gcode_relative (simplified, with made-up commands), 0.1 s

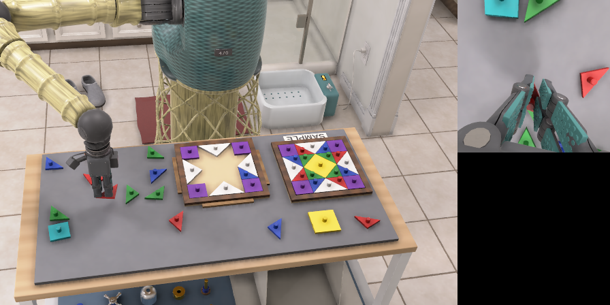R 660 -419 924, 1 0 -100, -100 5 -1, 12. Base. Camera 1800 -342 2124, -71 17 -68, 18 98 6

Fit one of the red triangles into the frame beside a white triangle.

G91 G1 X-0.1 Y16.3 Z0.4 A0.3 B0.1 C3.7 S0.0
